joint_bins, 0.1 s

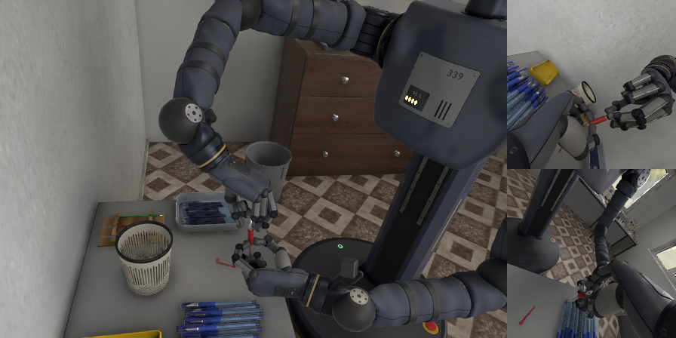R joints 100 21 -123 72 -22 69 64, 515 -49 804, 1 19 -98, -74 67 12, 18, tips 15 30 125, 23 63 126, 6 63 125, -10 40 66, -22 39 60. L joints 11 11 -26 86 104 -36 8, 515 -48 756, -12 -99 8, -99 13 8, 0, tips 18 -35 106, 19 -55 108, 6 -44 64, -10 -42 58, -21 -41 52. Torso joints 562. Camera 827 316 1263, -52 -63 -58, -81 58 10

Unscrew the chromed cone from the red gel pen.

133 139 122 148 134 94 156 48 128 128 128 128 128 128 128 128 128 128 128 128 128 128 128 128 128 128 128 128 128 128 1 128 128 128 128 128 128 128 128 128 128 128 128 128 128 128 128
